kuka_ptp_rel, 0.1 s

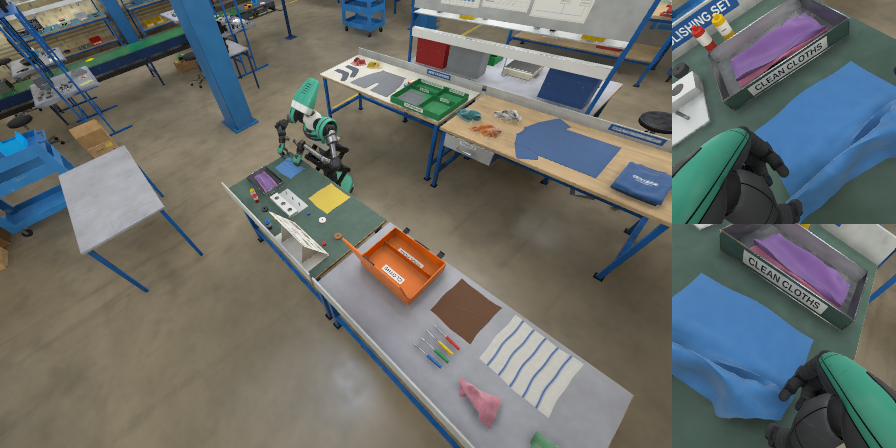R joints 37 50 -40 142 45 -95 65, 358 -104 48, -26 16 -95, 96 6 -26, 15, tips 15 26 124, 15 68 126, 6 43 74, -10 40 66, -22 39 59. L joints 37 45 -35 142 47 -102 63, 359 102 73, -27 -16 -95, -96 7 26, 15, tips 15 -26 125, 15 -68 126, 6 -44 74, -10 -40 66, -22 -39 59. Torso joints 199. Base. Camera 1298 1946 1656, -35 -53 -78, -74 66 -12

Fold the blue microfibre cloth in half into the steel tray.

R: PTP_REL {A1 0.50, A2 -0.19, A3 0.34, A4 0.16, A5 0.61, A6 -0.66, A7 0.10}
R: GRIP(20.9)
R: SET_thumb({thumb_x 0.0, thumb_y -3.0, thumb_z 0.1})
R: SET_index({index_x 0.0, index_y 3.0, index_z 0.0})
L: PTP_REL {A1 0.43, A2 -0.20, A3 0.22, A4 0.06, A5 0.44, A6 -0.52, A7 0.11}
L: GRIP(21.3)
L: SET_thumb({thumb_x 0.0, thumb_y 2.9, thumb_z 0.0})
L: SET_index({index_x 0.1, index_y -2.8, index_z 0.1})
